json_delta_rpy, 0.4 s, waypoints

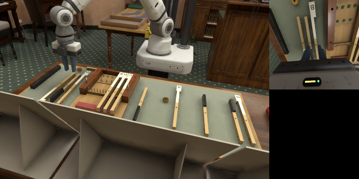R 550 -333 119, 0 1 -100, 2 100 1, 26. Base. Camera 1230 125 529, -81 -19 -55, -25 97 4

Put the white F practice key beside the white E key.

{"arm": {"position": {"x": -15.9, "y": -56.5, "z": -36.7}, "rotation": {"roll": -0.2, "pitch": 0.5, "yaw": -0.6}}, "base": {"forward": 0.7, "left": 0.0, "turn_left": 0.0}}
